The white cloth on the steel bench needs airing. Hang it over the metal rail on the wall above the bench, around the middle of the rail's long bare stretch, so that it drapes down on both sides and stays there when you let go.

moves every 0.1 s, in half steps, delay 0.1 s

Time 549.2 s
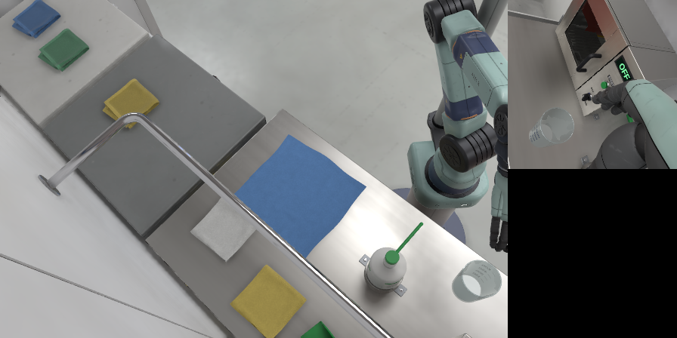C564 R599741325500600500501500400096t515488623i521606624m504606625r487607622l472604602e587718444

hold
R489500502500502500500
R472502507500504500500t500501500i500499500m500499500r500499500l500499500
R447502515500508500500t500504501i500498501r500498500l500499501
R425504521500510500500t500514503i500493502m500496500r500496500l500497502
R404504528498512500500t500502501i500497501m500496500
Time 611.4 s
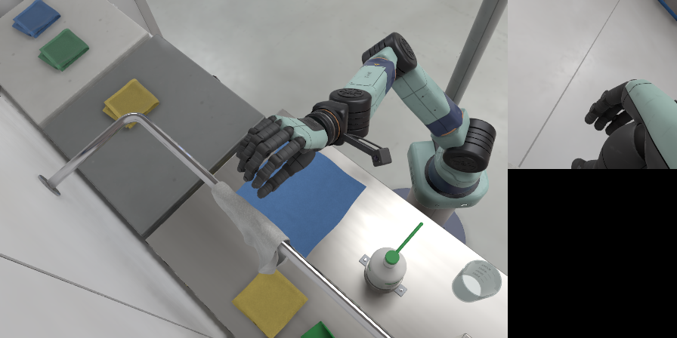C564 R484650316429511430492401493042t514516625i521573625m504573625r488573622l473576609e553728427

R579504579512500488500i500506500e628460580
R580508577515500484500t500492500i500509500m500509500r500509500l500506500e601482573
R578512575517500483500t500496500i500505500m500505500r500504500e555510569
R573510568517498485500t500492500i500508500m500508500r500508500l500507499e516528560
R563510560515498486500e500530547
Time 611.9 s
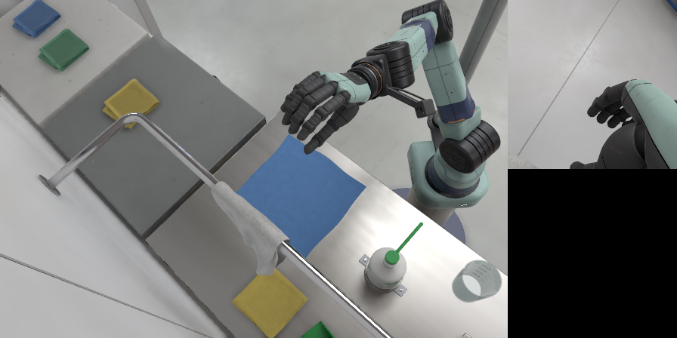C564 R501651333430523432483403484059t515510624i521584625m504584625r488585622l472586609e575722444

R547506547512498490500
R533506534510500492500
R519502518l500501500
hold
R502500502
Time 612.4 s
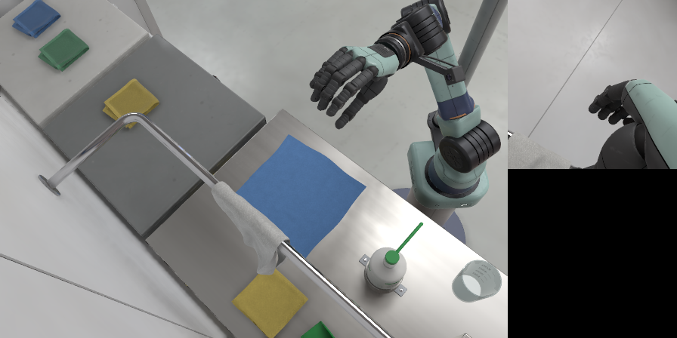C564 R512653343433534434476406476069t515505624i521589625m504589625r487590622l472591608e576727451

hold
hold
hold
hold
hold
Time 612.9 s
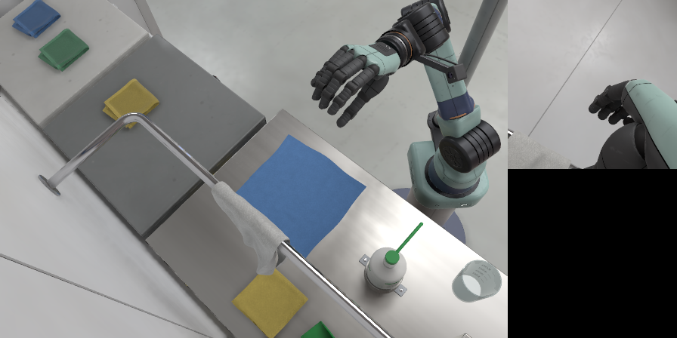C564 R512653343433534434476406476070t515504624i521589625m504589625r487590622l472591608e576727451

hold
hold
hold
hold
hold
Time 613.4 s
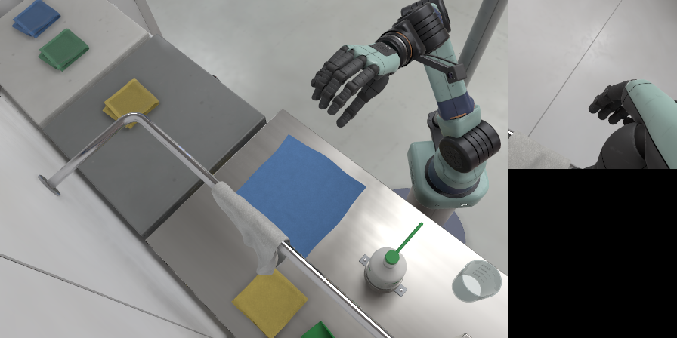C564 R512653343433534434476406476070t515504624i521589625m504589625r487590622l472591608e576727451

done
